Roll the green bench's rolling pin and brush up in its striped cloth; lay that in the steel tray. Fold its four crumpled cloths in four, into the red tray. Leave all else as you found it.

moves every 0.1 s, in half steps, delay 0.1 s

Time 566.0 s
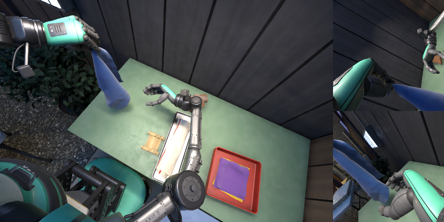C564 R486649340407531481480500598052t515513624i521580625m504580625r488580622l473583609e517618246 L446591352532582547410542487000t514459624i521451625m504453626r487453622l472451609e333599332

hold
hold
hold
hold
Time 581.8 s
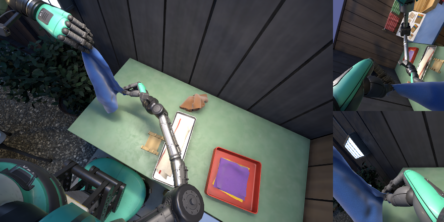C564 R460651350409538514513495599000t514542625i524550626m504552627r488547622l473549609e518624237 L438592351557581512437534570000t513459624i521452625m504452626r487453622l472451609e336604332

R524482493503480486500t504525490e509474513 L487510509512492499500
R523482491505486482500 L488510511512490499500
R524482489507494478500 L488512511512488499500
R524476489508500476500 L488512511514488500500
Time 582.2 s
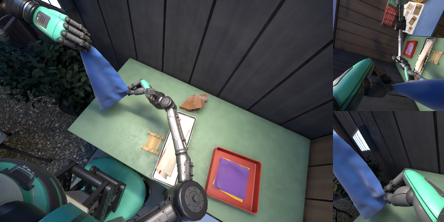C564 R465648348412548503499492600000t513542625i524550626m503552627r488547622l473549609e519620239 L435594354556580522433529568000t513459624i521452625m504452626r487453622l472451609e331604330

R524476489509504474500 L488514511514490500500
R524474489509504474500 L490516510514490500500
R522474490509504474500 L490518510513488498500
R520474491509504474500 L490518510513488498500
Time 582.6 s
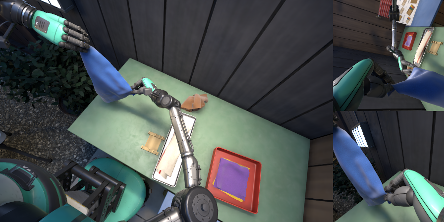C564 R469645346421561507498487599000t513543625i524550626m503552627r488547622l473549609e524613235 L433596357555577533428523565000t513459624i521452625m504452626r487453622l472451609e326604327

R518474490509504474500 L490516510514490500500
R518474490508506476500 L491516508514490500500
R517476489506510477500 L495516506512490499500
R515476490506512477500 L496518508512490499500
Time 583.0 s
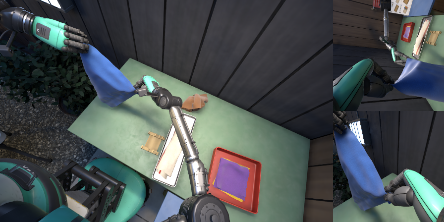C564 R474639344435575514499480598000t513543625i524550626m503552627r488547622l473549609e527606231 L431600360552572546422517561000t513459624i521452625m504452626r487453622l472451609e320604324

R513476491506512477500 L494518509512490499500
R514474493506512477500 L494518509513490498500
R513474491505512475500 L496518508512490499500
R512476492505512475500e507470488 L497518507513490501500
